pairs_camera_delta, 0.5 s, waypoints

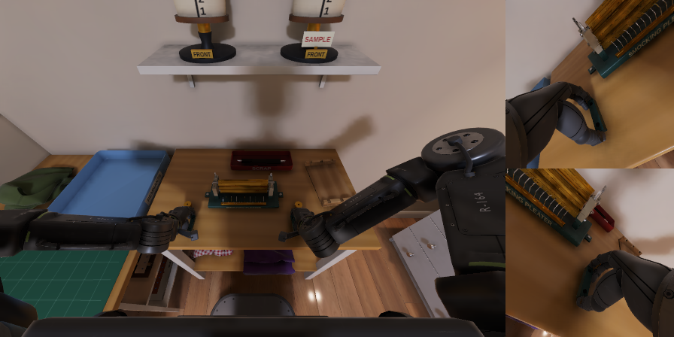R 148 198 587, 0 66 75, 9 -75 65, 42, tips 10 14 104, 21 79 105, 5 58 102, -8 34 53, -18 33 48. L -221 194 589, -1 66 75, 7 75 -66, 51, tips 12 -8 104, 20 -76 105, 5 -68 105, -8 -34 51, -18 -34 46. Base. Head 0 49. Camera 586, 0 -66 -75

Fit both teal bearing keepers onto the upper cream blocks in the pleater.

R: position x=+0 y=-82 z=-46 rotation rx=+0.1 ry=+0.0 rz=+0.0 grip=-5 thumb thumb_x=+4 thumb_y=+1 thumb_z=+0 index index_x=-2 index_y=-13 index_z=+0 middle middle_x=+0 middle_y=+12 middle_z=+3 ring ring_x=+0 ring_y=+0 ring_z=-3 little little_x=+0 little_y=+0 little_z=-3 | L: position x=+1 y=-80 z=-48 rotation rx=+0.0 ry=-0.3 rz=-0.4 grip=-13 thumb thumb_x=+1 thumb_y=-2 thumb_z=+0 index index_x=-1 index_y=+6 index_z=+0 middle middle_x=+0 middle_y=-2 middle_z=+0 ring ring_x=+0 ring_y=-1 ring_z=+0 little little_x=+0 little_y=+0 little_z=+1 | base forward=+0 left=+0 turn_left=+0.0 | head pan=+0.1 tilt=+0.0
